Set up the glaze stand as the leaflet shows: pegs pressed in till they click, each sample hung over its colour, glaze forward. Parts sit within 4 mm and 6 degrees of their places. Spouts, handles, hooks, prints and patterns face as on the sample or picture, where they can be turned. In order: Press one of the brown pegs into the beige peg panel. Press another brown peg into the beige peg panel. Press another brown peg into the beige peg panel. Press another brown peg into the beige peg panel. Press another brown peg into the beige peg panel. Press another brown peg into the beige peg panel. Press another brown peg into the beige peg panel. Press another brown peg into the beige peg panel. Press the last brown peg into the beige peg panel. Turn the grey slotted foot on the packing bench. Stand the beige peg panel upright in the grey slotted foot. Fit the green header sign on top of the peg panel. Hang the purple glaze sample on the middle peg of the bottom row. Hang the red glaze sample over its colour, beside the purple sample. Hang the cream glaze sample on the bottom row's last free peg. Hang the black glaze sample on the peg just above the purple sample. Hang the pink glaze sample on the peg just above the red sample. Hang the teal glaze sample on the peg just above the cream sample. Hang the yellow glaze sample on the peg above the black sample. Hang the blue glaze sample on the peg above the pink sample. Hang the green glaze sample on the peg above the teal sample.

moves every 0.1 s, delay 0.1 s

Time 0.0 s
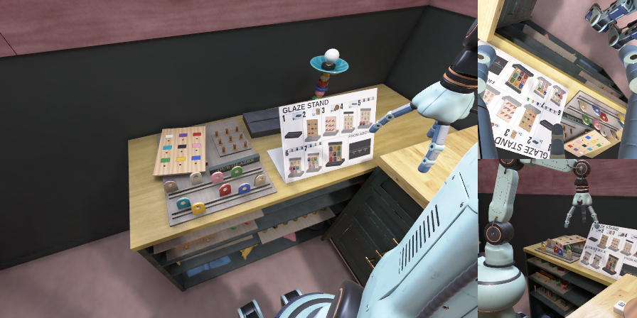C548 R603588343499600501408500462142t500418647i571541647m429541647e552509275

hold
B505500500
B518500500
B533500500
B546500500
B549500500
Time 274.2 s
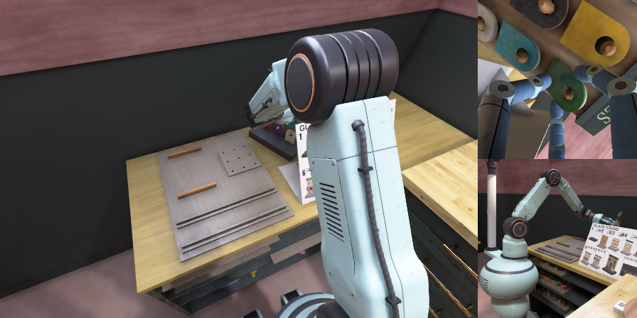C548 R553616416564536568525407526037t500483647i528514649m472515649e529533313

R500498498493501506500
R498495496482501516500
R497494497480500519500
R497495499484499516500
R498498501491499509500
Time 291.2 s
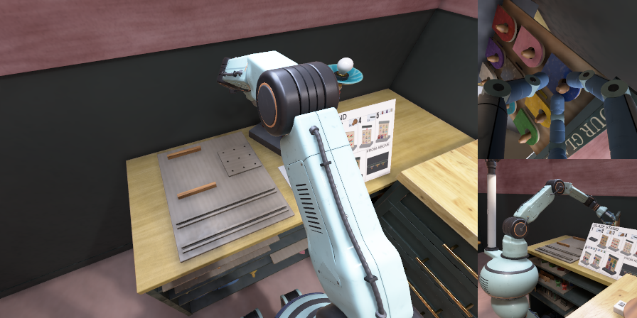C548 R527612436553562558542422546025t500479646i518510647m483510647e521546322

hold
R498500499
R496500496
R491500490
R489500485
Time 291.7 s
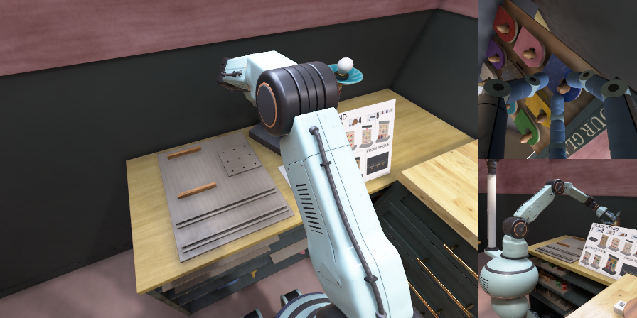C548 R526612435553562558542422546025t500479646i518510647m483510647e521545322

R502500480
R519500477
R527500475
R526500477
R520500491
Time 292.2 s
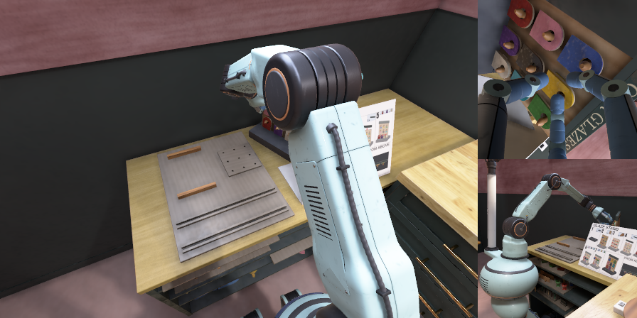C548 R530612424553562558542421545025t500479646i518510647m483510647e524536315

R515500506
R510501510
R507500508
R504499504
R502500502
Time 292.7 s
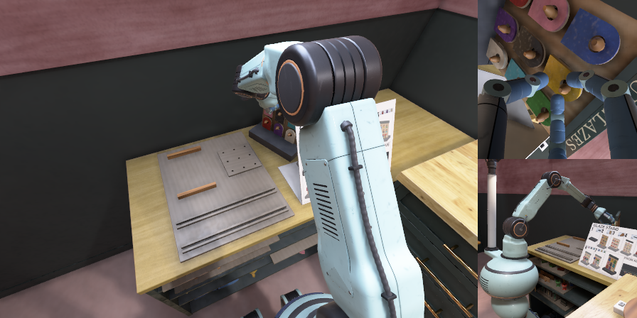C548 R538612424553562558542422546025t500479646i518510647m483510647e527534314

hold
R500500501
hold
hold
R498500498
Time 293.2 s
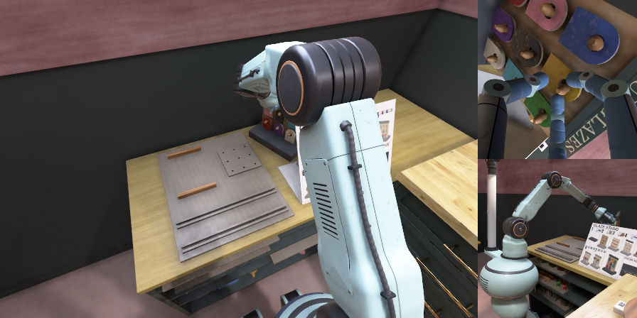C548 R538612425553562558542422546025t500479646i518510647m483510647e527535315

R496500496
R491500490
R487503486
R491518491
R497535497
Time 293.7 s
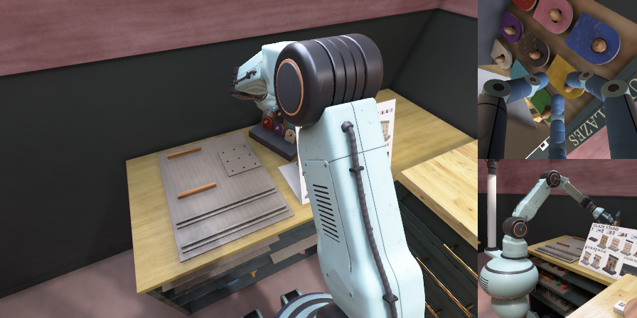C548 R535613421553562558542421545025t500479646i518510647m483510647e526533313

R501543501
R502540502
R505524505
R508508509
R509501509
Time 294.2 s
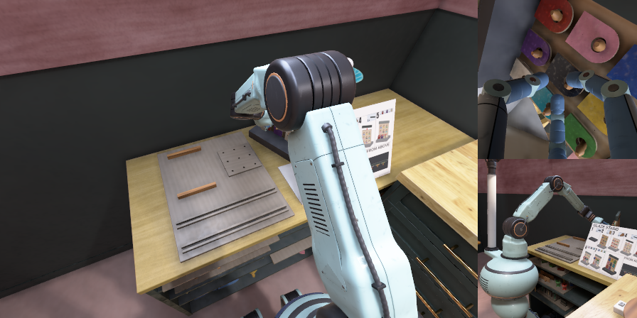C548 R535631422554562558542421545025t500479646i518510647m483510647e524541319

R507500507
R504499505
R502500502
R501500501
hold
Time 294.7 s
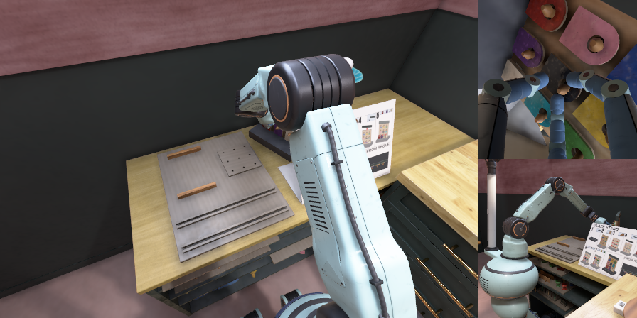C548 R538631425553562558542422545025t500479646i518510647m483510647e525542321

hold
R499500499
R497500496
R492500491
R488500487
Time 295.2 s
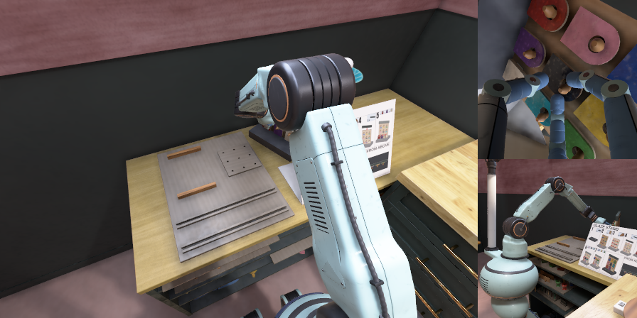C548 R538631424553562558542421545025t500479646i518510647m483510647e525542321

R491500490
hold
hold
hold
R492500492t500494500i505503500m494503500
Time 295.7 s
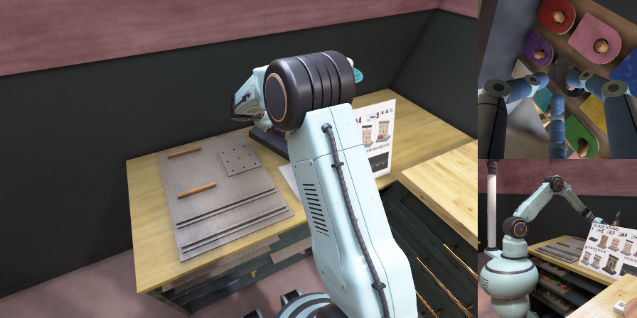C548 R535631421553562558542421545025t500479646i518510647m483510647e524540319

R484498487500501500500t500482500i516509500m484509500
R479487501501506500500t500471500i525515500m475515500
R476475518501512501500t500465500i531518500m469518500
R471471524498515504500t500474500i524514500m476514500
R465471521495514507500
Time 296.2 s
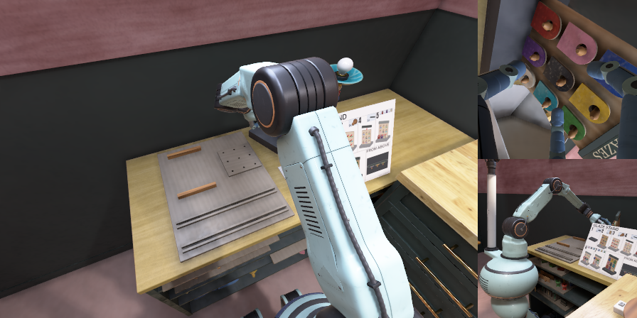C548 R525624423559563551548422540090t500446647i545526648m455526648e519543319

R464477512493510509500i506503499
R465483505493506510500
R472488500493503509500
R480492498495501507500
R488496499497500504500
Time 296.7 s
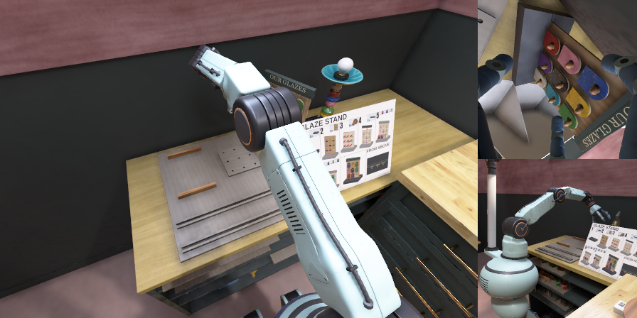C548 R507614426553578534565437542110t500437647i555531647m446531647e512559327

hold
hold
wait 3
R501499501
hold
hold
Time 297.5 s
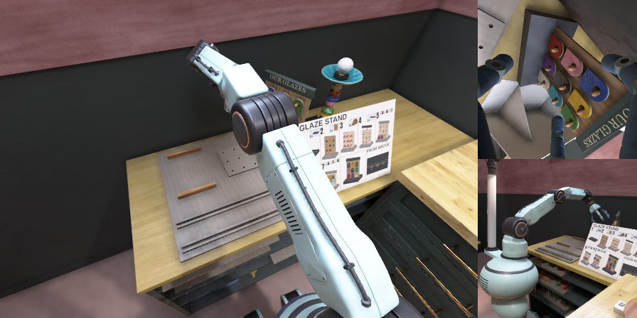C548 R505614426552579533567439543110t500437647i555531647m446531647e511562328

hold
hold
hold
hold
hold
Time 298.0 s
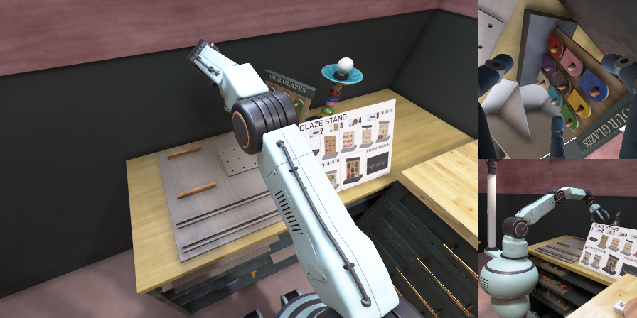C548 R505614426552579533567439543110t500437647i555531647m446531647e511562328

hold
hold
hold
hold
hold
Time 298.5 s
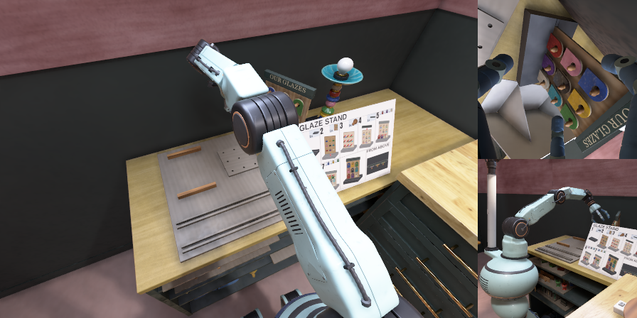C548 R505614426552579533567439543110t500437647i555531647m446531647e511562328

done
